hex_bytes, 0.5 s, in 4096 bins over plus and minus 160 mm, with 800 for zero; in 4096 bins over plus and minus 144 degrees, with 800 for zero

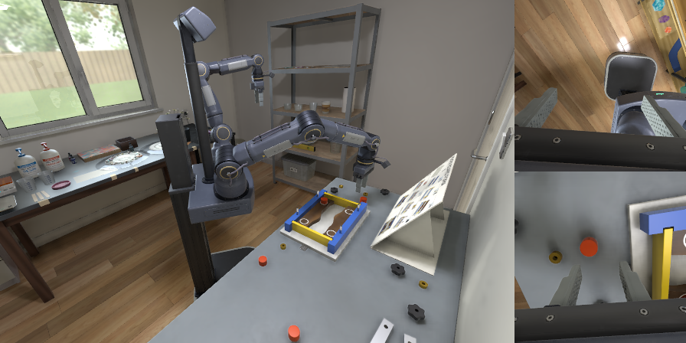R 446 568 925, 0 100 0, -71 0 -70, 48. L -4 239 1403, 0 100 0, 21 0 -98, 110. Base. Camera 653, -3 44 90, 100 6 0

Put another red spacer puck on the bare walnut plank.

88872E9D67FF7FF8058F97FC7FE7FF800800800000800800800
